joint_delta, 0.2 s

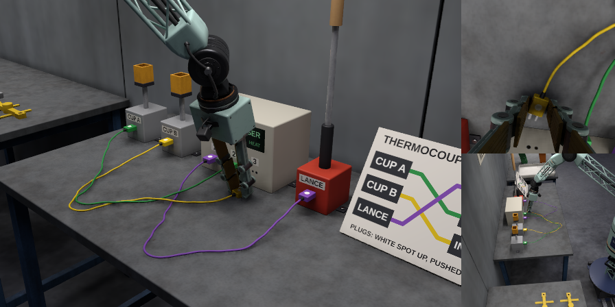R joints 69 54 86 19 27 -49, 429 -888 30, 23 -17 -96, 59 81 0, 33. Torso joints 167. Base. Camera -662 -993 585, 91 11 -39, 11 -99 0

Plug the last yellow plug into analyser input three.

R500500496481513518500 B500500500
